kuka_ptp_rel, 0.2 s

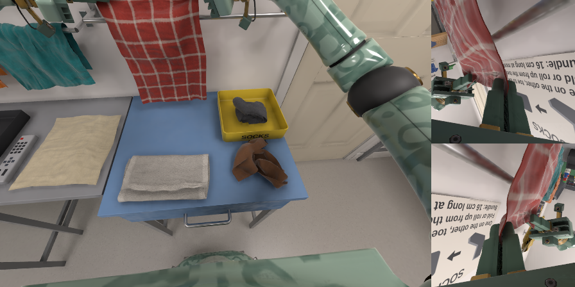R joints 89 19 -52 74 106 -50 139, 686 20 1172, 46 87 -20, -80 30 -51, 2. L joints 90 44 -52 68 144 -66 115, 691 210 1170, 47 -86 -20, 80 31 52, 2. Torso joints 259. Base. Head -5 55. Camera 172 -6 1282, 57 -5 -82, -9 -100 0

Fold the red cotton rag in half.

R: PTP_REL {A1 -1.68, A2 1.07, A3 -0.66, A4 2.34, A5 -1.26, A6 0.99, A7 1.18}
R: GRIP(0.0)
L: PTP_REL {A1 -1.08, A2 1.88, A3 -2.00, A4 2.67, A5 0.45, A6 2.33, A7 -0.85}
L: GRIP(0.0)
